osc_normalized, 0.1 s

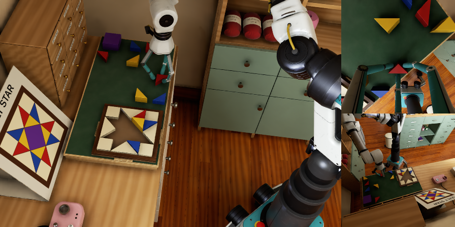R 175 -630 55, 0 0 -100, -86 50 0, 33, tips 0 -23 199, 20 11 199, -20 12 199. Base. Camera 855 156 1165, -43 -44 -79, -77 63 6

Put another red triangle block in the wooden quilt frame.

[0.000, 0.000, 0.000, 0.000, 0.000, 0.000, 0.67, 0.000, 0.016, 0.000, -0.015, -0.005, 0.001, 0.009, -0.005, 0.001, 0.000, 0.000, 0.000]
